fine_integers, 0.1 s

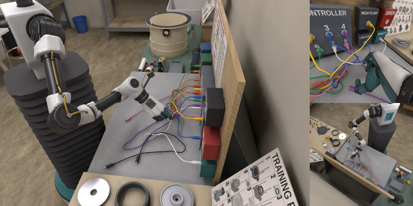R 351 -475 870, 50 3 -86, 3 -100 -2, 37, tips 16 11 112, 15 83 114, 6 43 74, -10 40 67, -21 39 60. Base. Camera -103 -1092 1583, 42 64 -64, 82 -58 -5
35109,-47476,86983,-30108,-414,-8108,3666,1551,1138,11211,1522,8260,11355,594,4347,7417,-965,4047,6669,-2141,3923,5956,0,0,0

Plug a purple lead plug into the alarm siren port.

34631,-46862,87956,-30166,-810,-8224,3627,1543,1132,11210,1552,8235,11302,592,4348,7427,-968,3974,6698,-2125,3924,5964,-9,-20,2
